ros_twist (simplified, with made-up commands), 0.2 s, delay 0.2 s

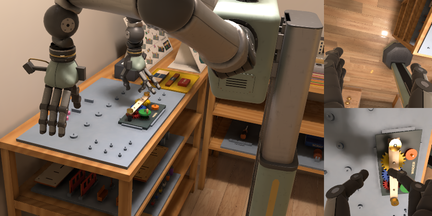R 465 -333 107, -2 1 -100, -99 15 3, 36, tips 0 -28 145, 23 103 129, 0 26 146, -23 98 133. L 447 391 326, 0 0 -100, 0 -100 0, 126, tips 0 76 145, 23 -74 147, 0 -74 147, -23 -74 147. Base. Camera 48 1259 806, 16 -89 -43, -98 -21 6

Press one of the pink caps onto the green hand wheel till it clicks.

right_twist: {linear: {x: 0.182, y: 0.156, z: 0.006}, angular: {x: 0.00, y: 0.02, z: -0.07}}
right_gripper: {position: 0.036}
right_thumb: {thumb_x: 0.000, thumb_y: 0.000, thumb_z: 0.000}
right_index: {index_x: 0.000, index_y: 0.000, index_z: 0.000}
right_middle: {middle_x: 0.000, middle_y: 0.000, middle_z: 0.000}
right_ring: {ring_x: 0.000, ring_y: 0.005, ring_z: 0.001}
left_twist: {linear: {x: 0.000, y: 0.003, z: -0.001}, angular: {x: 0.00, y: 0.00, z: 0.00}}
left_gripper: {position: 0.126}
left_thumb: {thumb_x: 0.000, thumb_y: 0.000, thumb_z: 0.000}
left_index: {index_x: 0.000, index_y: 0.000, index_z: 0.000}
left_middle: {middle_x: 0.000, middle_y: 0.000, middle_z: 0.000}
left_ring: {ring_x: 0.000, ring_y: 0.000, ring_z: 0.000}
cmd_vel: {linear: {x: 0.000, y: 0.000}, angular: {z: 0.00}}
